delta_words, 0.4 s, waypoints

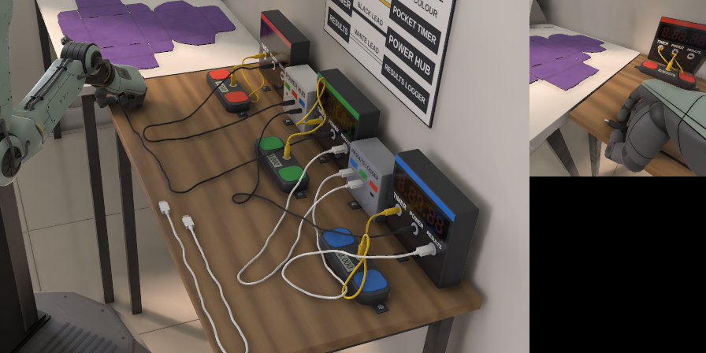R -325 925 1620, -24 90 36, 84 0 55, 9, tips 23 36 128, 24 76 130, 8 52 90, -14 49 79. Base. Camera 1702, 2 57 82, 100 -4 0

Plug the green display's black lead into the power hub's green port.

R left 1 down 3 near 1 close 7t499504501i500492501m499500500r500500500 B500500500
